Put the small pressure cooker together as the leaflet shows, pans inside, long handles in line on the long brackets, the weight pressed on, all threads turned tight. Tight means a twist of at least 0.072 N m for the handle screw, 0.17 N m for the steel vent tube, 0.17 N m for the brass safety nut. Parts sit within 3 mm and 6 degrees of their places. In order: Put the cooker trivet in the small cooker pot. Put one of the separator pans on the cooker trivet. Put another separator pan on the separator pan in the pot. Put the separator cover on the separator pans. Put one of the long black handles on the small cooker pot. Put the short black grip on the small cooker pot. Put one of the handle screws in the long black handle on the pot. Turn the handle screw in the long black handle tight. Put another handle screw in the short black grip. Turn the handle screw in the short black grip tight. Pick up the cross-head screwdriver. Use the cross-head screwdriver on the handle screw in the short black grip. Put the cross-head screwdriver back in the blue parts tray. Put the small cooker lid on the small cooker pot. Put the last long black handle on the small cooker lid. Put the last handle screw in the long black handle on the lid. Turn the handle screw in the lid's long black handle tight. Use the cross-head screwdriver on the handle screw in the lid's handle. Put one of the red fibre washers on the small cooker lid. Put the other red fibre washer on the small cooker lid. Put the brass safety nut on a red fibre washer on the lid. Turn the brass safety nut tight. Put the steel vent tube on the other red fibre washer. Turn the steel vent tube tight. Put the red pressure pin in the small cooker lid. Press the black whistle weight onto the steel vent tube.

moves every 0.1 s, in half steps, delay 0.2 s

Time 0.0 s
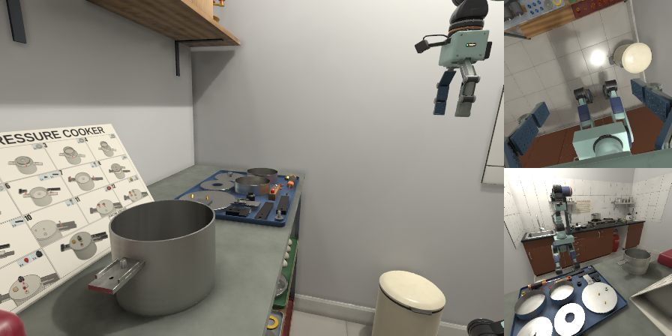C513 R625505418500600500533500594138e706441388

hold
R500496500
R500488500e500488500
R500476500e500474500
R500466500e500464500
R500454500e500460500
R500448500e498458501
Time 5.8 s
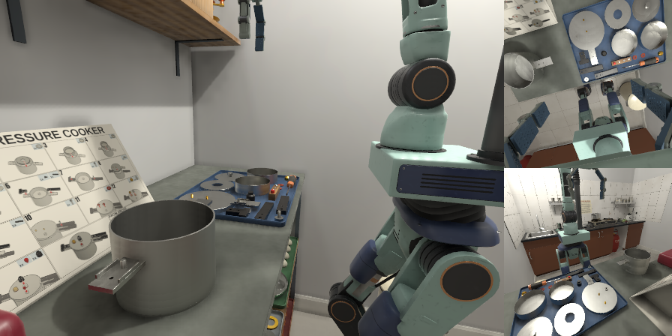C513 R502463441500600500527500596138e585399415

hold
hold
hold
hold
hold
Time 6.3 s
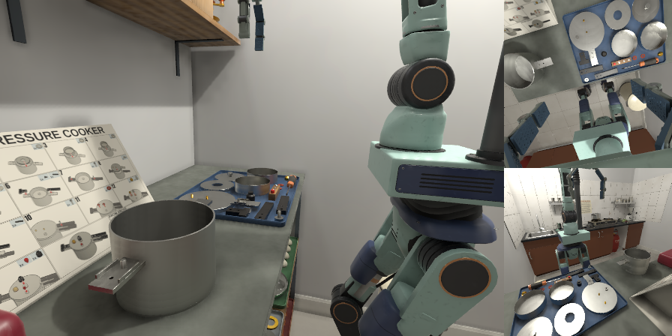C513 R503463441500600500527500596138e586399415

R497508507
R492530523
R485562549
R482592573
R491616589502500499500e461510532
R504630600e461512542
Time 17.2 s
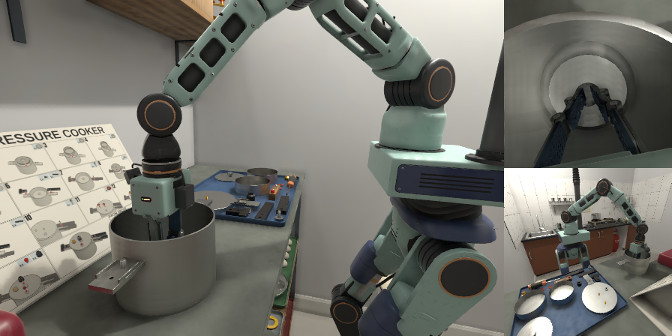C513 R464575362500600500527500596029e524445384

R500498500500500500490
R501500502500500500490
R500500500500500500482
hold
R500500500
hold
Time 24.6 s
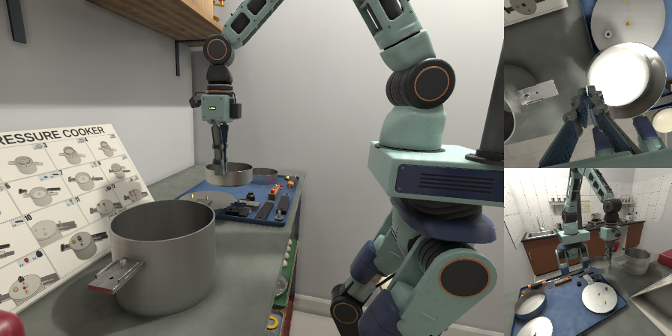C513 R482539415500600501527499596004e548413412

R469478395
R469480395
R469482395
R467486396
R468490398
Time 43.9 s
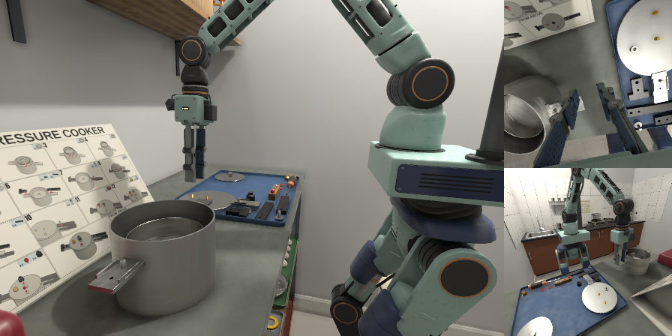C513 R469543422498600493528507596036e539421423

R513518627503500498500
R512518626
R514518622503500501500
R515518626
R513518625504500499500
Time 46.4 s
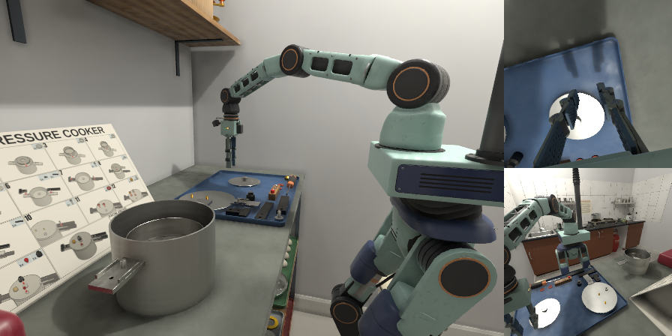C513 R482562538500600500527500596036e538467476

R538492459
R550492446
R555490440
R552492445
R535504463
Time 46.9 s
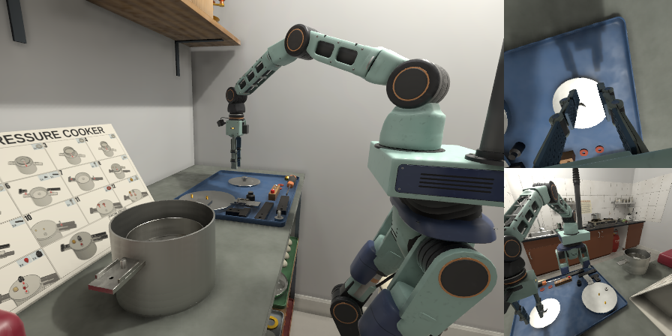C513 R491561528500600501527499596036e544446471

R517514483
R504512495
R501506497
hold
R500502500
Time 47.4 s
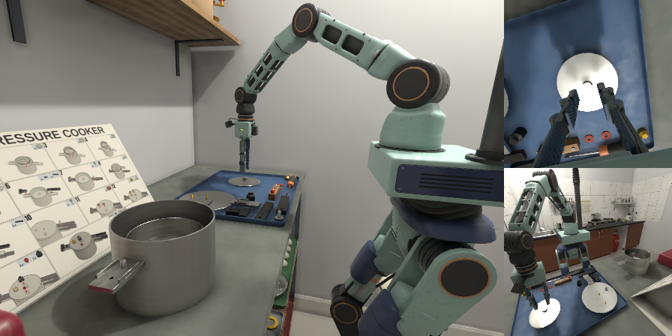C513 R497562521500600501527499596036e546442469

hold
hold
R500508500
R500518500
R500532500
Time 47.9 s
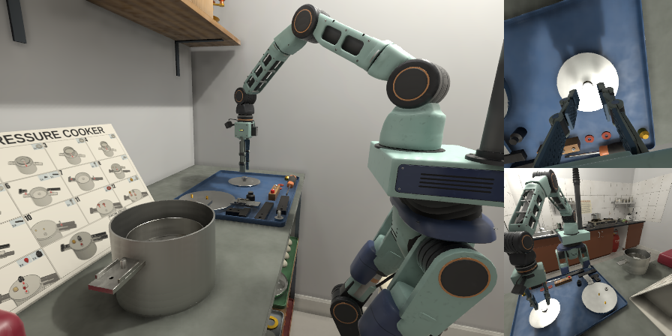C513 R497563521500600500527500596036e545442469

R500542500
R500538500
R500526500
R500512500
R500504500
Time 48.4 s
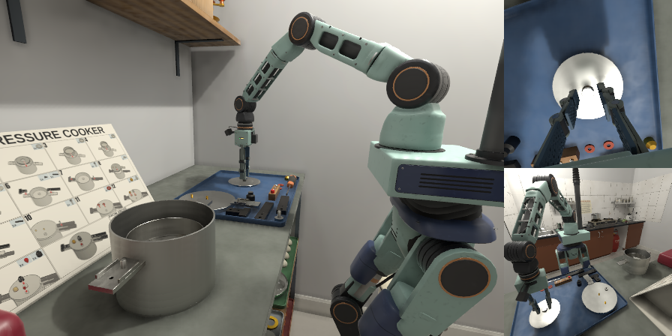C513 R497572521500600500527500596036e543447471

hold
hold
R500500500498500501464
hold
hold
hold
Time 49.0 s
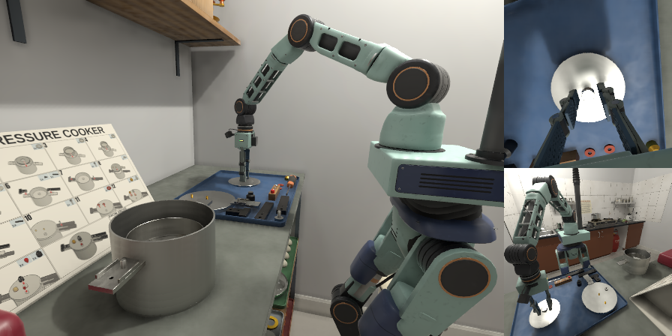C513 R497573521500600500527500596033e544448472

hold
hold
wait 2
R500488500
R498474494
R490462458
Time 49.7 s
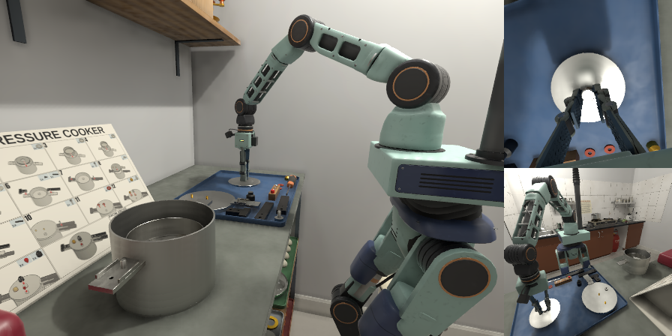C513 R497572521500600499527501596022e544447472

R481458420
R474458396
R472464386
R471468381
R471468381
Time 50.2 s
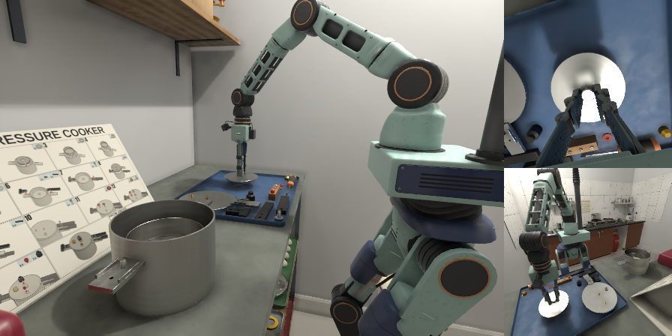C513 R492561500499600500527500596022e543434458

R472468383
R473468380
R471468381
R471468381
R472470383
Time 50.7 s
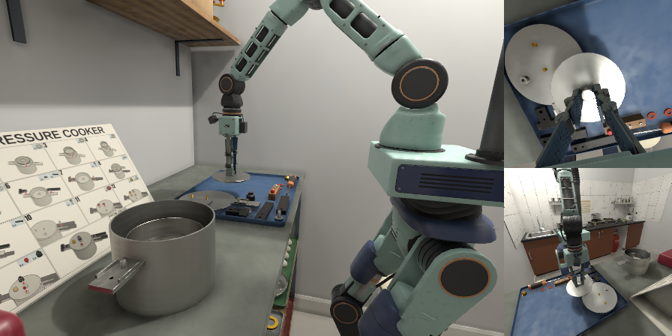C513 R485554470499600500527500596022e542423439

R471470381
R471468381
R472468383
R472470383
R471472381
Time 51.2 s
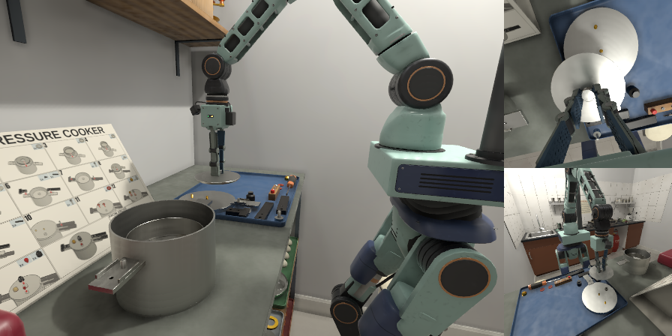C513 R477545437500600500527500596022e542418423

R472474378
R473476380
R472482378
R471486377
R472490378
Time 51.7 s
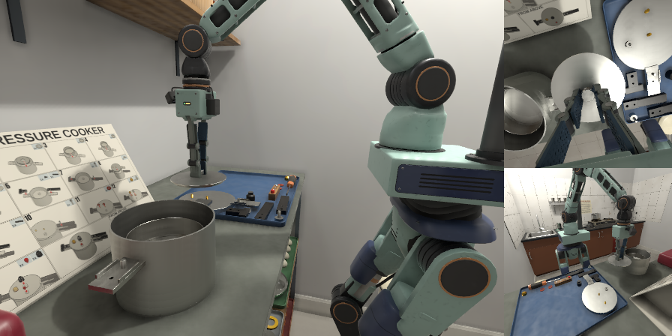C513 R469538405500600500527500596022e540419408

R473492380
R471492381
R473496395
R483504427
R491512460
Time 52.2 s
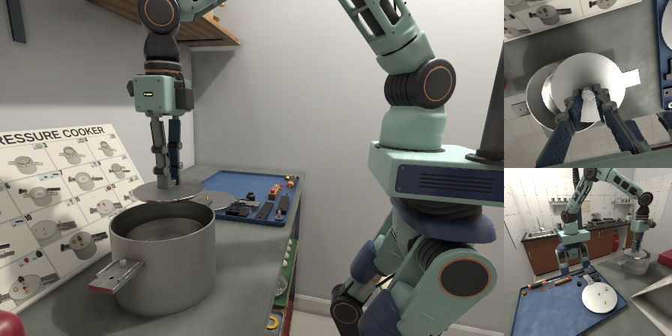C513 R461535372500600500527500596022e535427394

R495510486
R499504498
R501502502
hold
hold
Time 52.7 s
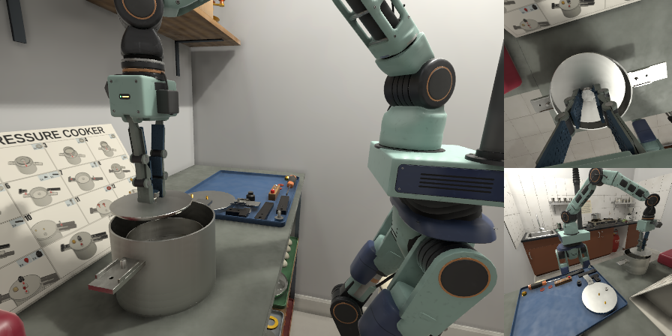C513 R459537364500600500527500596022e533429391

R506502498
R517506496
R524514493
R527524493
R517534496
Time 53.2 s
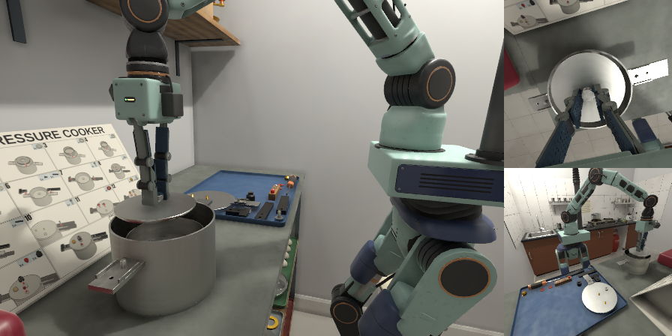C513 R462539363500600500527500596022e534428391

R506540498
R500534500
R500522500
R500510500
R500504500
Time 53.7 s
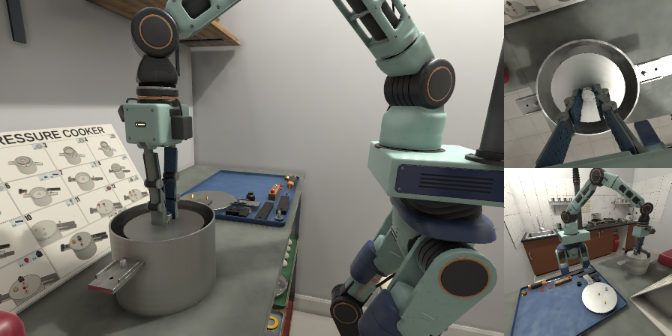C513 R464548363500600500527500596022e533430390

hold
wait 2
R500502500
R502506499
R502510499
R500510500
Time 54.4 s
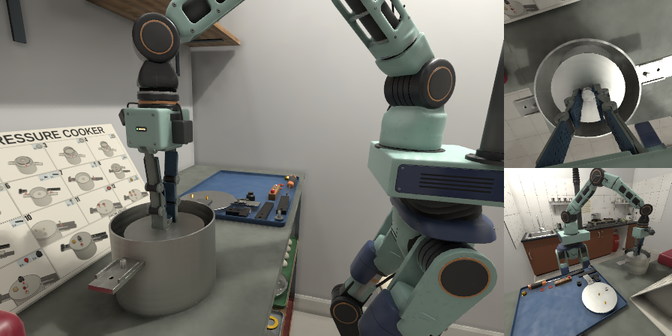C513 R465549362500600500527500596022e532431389

R501508502
hold
hold
hold
R500500500502500499514
hold
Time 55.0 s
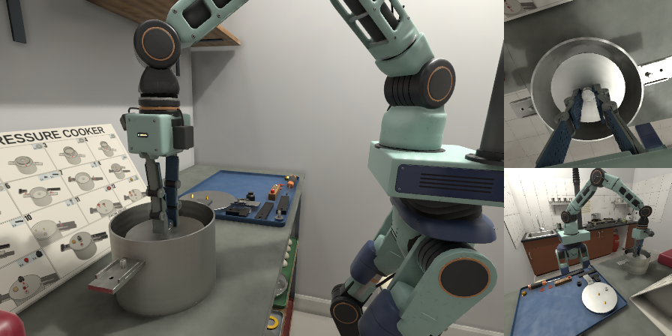C513 R465550363500600500527500596022e532431389

hold
hold
hold
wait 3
R500488500
R500474500500502500503
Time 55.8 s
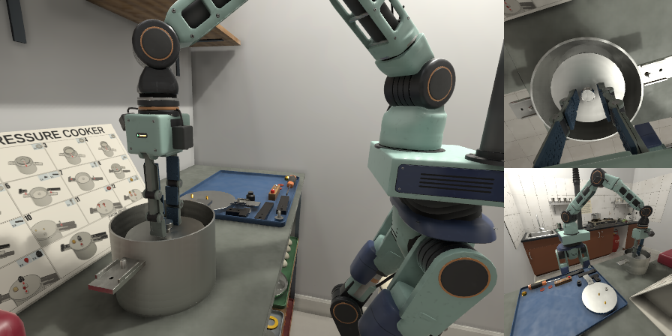C513 R465550363500600500527500596036e532432389

R503456505498504501500
R510446518500510500500
R532460553500530500500
R554484584500550500500
R564496599500556500500
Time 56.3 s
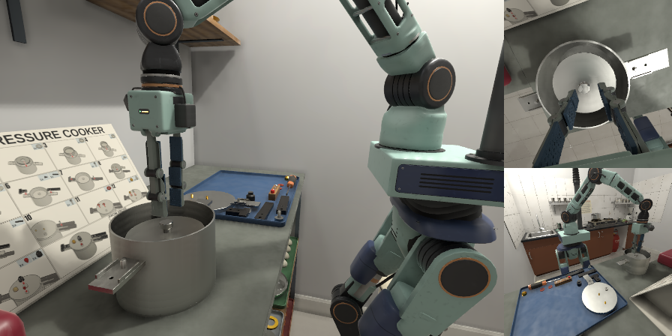C513 R470540370499600500543500590040e538424392

R565500604499558498500
R565508604501560497500
R562518603502558499500
R561528599502556499500
R560534597502556499500
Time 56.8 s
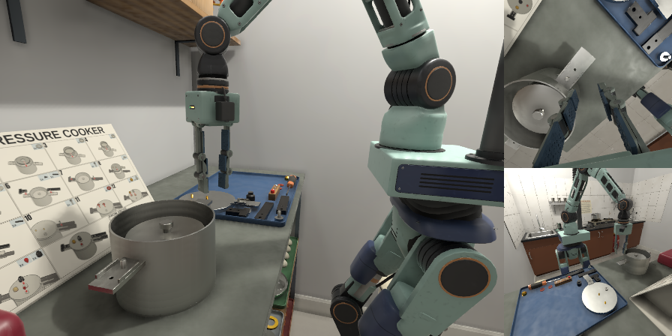C513 R488543398499600500584501554040e550413401

R561540599502556499500
R559544595502554499500
R559546595500554500500
R562546596499554498500
R558542591502550499500
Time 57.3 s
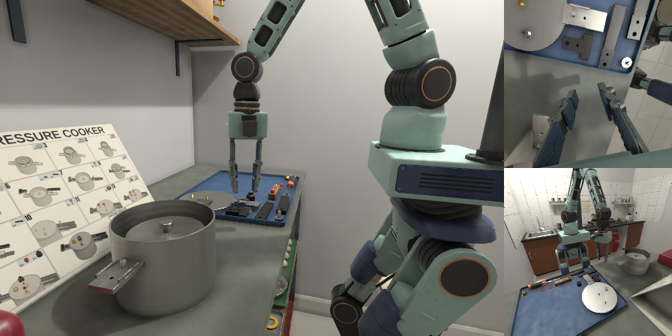C513 R503553422499600500600501508040e551411409

R554540584502548499500
R534534557502532499500
R518528529502516499500
R506516508
R501506502
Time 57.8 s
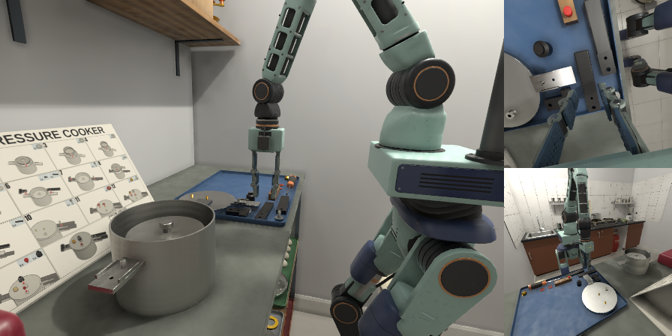C513 R515564440500600500596500473040e546415419

hold
hold
hold
R497506492500502500500
R495514486500504500500
R496528483500504500500
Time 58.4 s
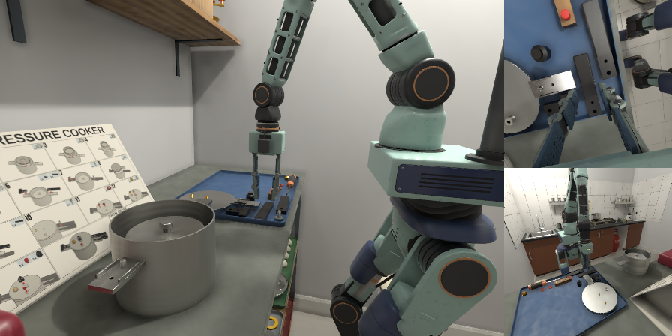C513 R515564440500600500596500473040e545416418

R498540487498504501500
R498536494
R499526498
R500514500
R500506500
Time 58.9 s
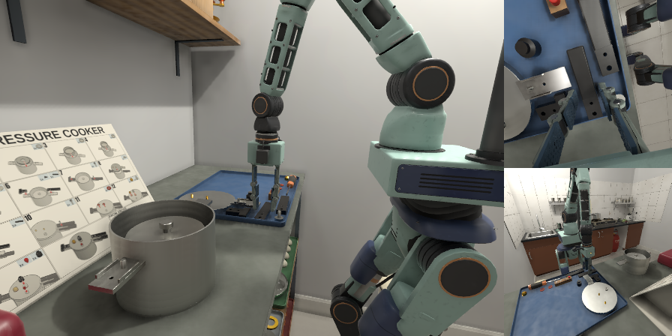C513 R514572437500600500595500470040e539421420

hold
hold
R502500499500500500461
hold
hold
hold
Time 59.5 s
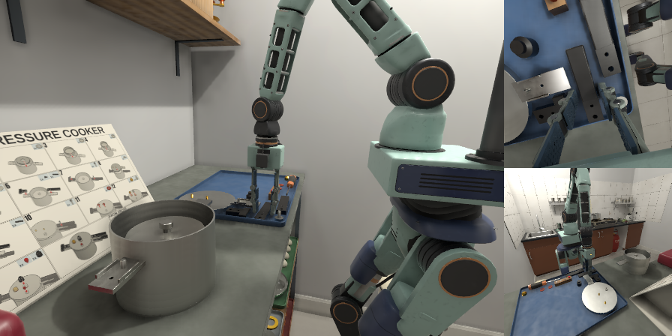C513 R514574437500600500595500470036e538421421

hold
hold
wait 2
R500490500
R497476499
R492456496
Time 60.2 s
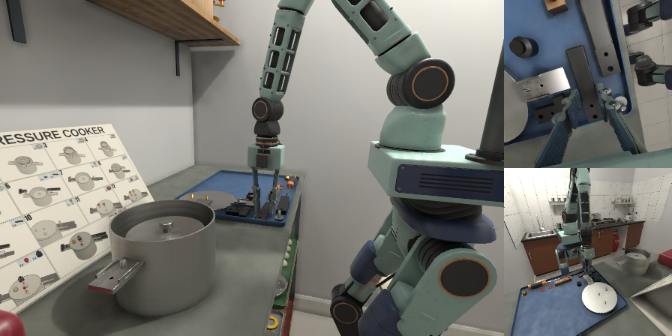C513 R514573437500600500595500470029e539421421

R483442490
R460434474502498499500
R437432458e526480453
R427436451502498499500e520488462
R427438451500496500500e513494466
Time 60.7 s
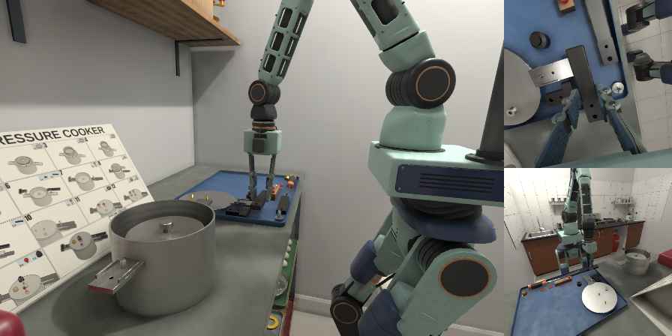C513 R507559433500600500596500470029e547414411

R423440449
R421448445498498501500
R415466444500496500500
R411482442
R413492441498496501500
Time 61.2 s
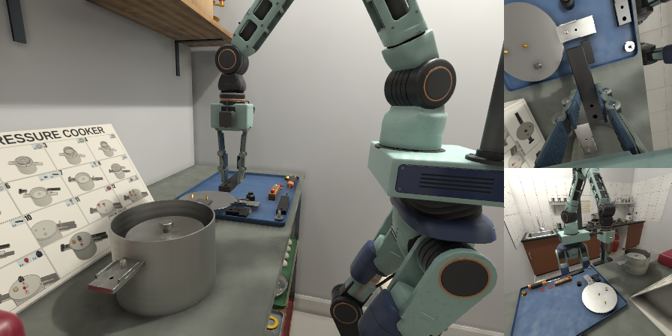C513 R486543419500600500596500473029e547415402

R422496447
R446504464499498503500
R473514482
R491512494
hold
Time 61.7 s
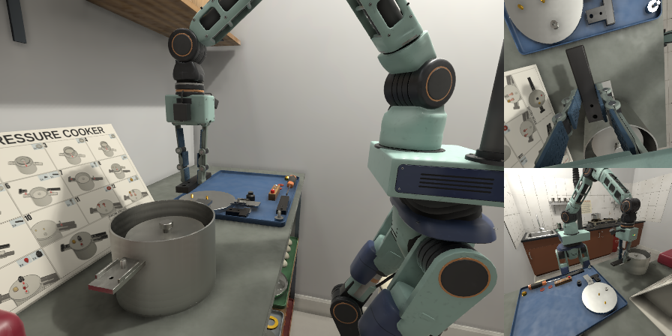C513 R466543406500600500597500475029e537423397

hold
R500500500
hold
hold
R507502495
R516504489
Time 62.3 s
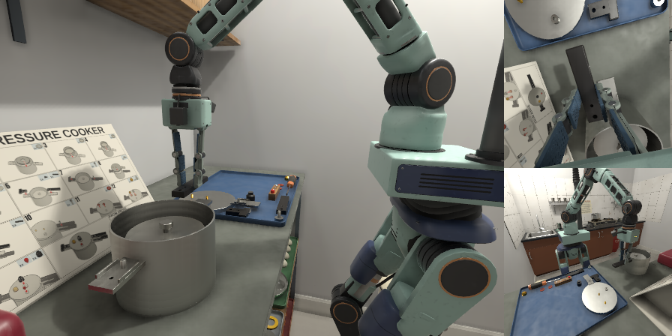C513 R466544406500600500597500475029e537424397

R528506481
R533506477
R526504482
R520504486
R510504493
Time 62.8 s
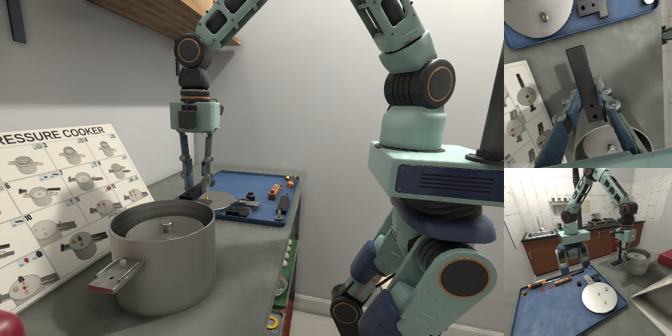C513 R473546401500600500597500475029e541421395

R504500495
hold
hold
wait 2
R501504502
R501508502
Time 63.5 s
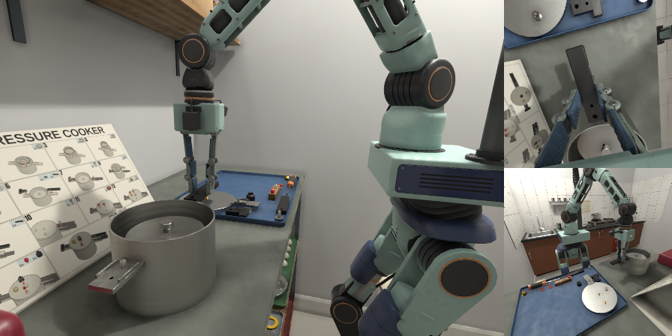C513 R474546400500600500597500475029e541420394

R500510500
R498510501
R498510501
R500508500
R500508500
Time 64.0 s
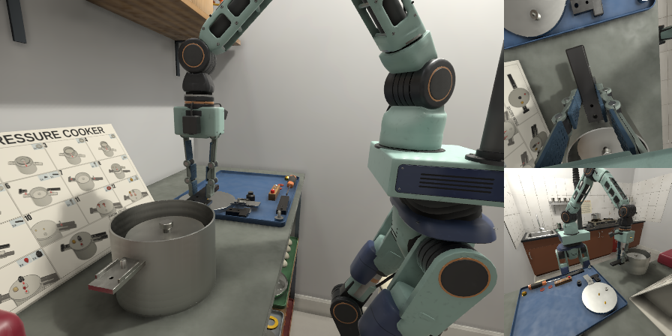C513 R474548401500600500597500475029e540422394

R500508500
R500506500
R500500500
hold
hold
hold
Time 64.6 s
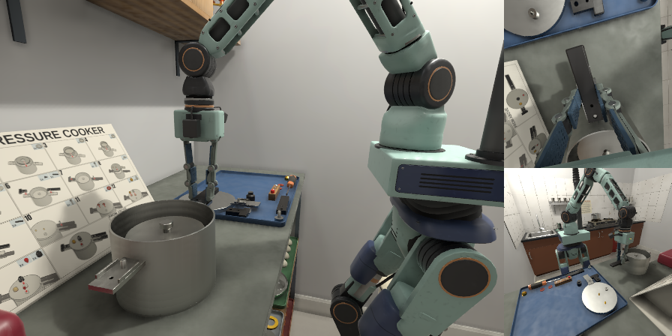C513 R474550400500600500597500475029e539422394

hold
hold
R502500499500500500510
R502500499500500500509
hold
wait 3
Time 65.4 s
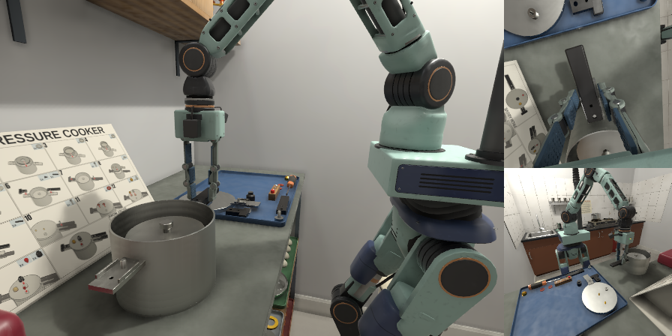C513 R474550400500600500597500475038e540422394

hold
hold
R498500501
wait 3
R500490500
R502480503500506500500
R512472521500528500500
R525470543500552500500
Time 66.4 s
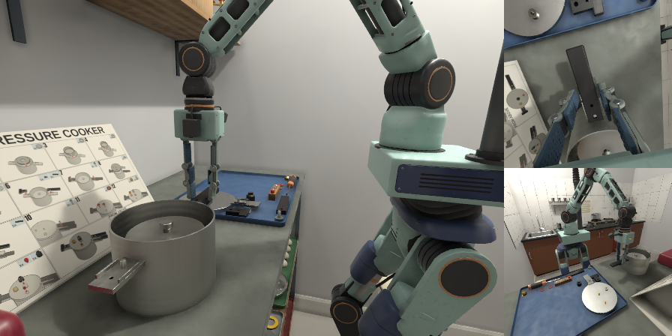C513 R474548401500600500597500475038e541421394

R534480559500572500500
R541494569500586500500
R540510572500588500500
R541522574500588500500
R541542574500590500500
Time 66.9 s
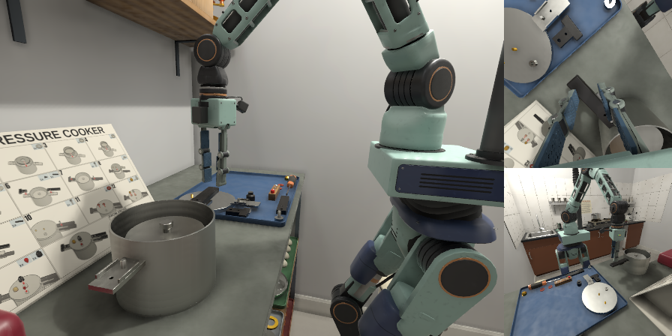C513 R483544417499600500558500418038e546416396

R539558570502588499500
R537568567502582499500
R534568559500570500500
R525552539500546500500
R511534516500522500500
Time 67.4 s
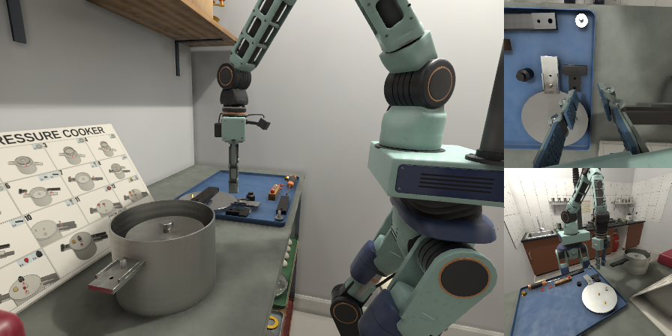C513 R493558433500600500488500401038e537423399

R502516503
R500508500
hold
hold
hold
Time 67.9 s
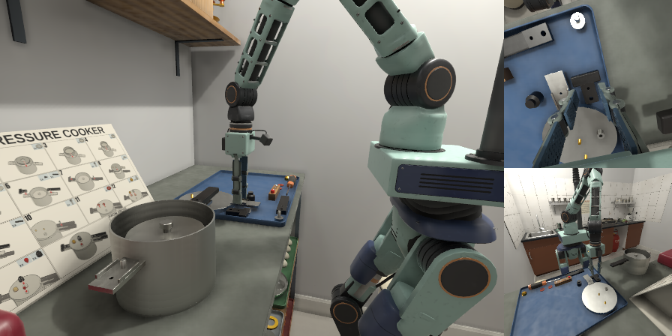C513 R495565437500600500473500404038e534425400

R500500500500482500500
R500500500500460500500
R498500501500434500500
R500500500500410500500
R498500501500398500500
